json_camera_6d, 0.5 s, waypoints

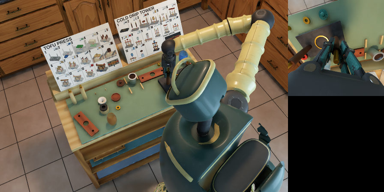R 147 -139 1850, 5 54 84, -99 -6 9, 20. Base. Camera 1627, -6 -55 -83
{"arm": {"position": [0.147, -0.139, 1.850], "rotation": [-0.100, 0.839, -0.536, -0.994, -0.059, 0.093], "gripper": 0.020}, "base": [0.000, 0.000, 0.000]}

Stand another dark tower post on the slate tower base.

{"arm": {"position": [0.146, -0.136, 1.853], "rotation": [-0.873, 0.437, -0.218, -0.485, -0.722, 0.494], "gripper": 0.009}, "base": [0.000, 0.000, 0.000]}
